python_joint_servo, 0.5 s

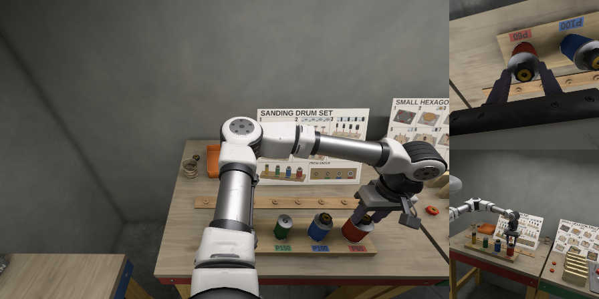R joints 0 97 89 105 84 89 74, 538 -394 129, 0 0 -100, -2 100 0, 47. Torso joints 674. Base. Head 0 41. Camera 254 0 633, 75 0 -66, 0 -100 0
arm.servo_j([0.003, 1.687, 1.561, 1.830, 1.458, 1.549, 1.290])
arm.gripper.move(0.047)
torso.move(0.674)
base.move(0.000, 0.000, 0.000)
head.move(-0.001, 0.720)

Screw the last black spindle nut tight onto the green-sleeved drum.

arm.servo_j([-0.089, 1.732, 1.509, 1.852, 1.398, 1.591, 1.238])
head.move(-0.002, 0.720)
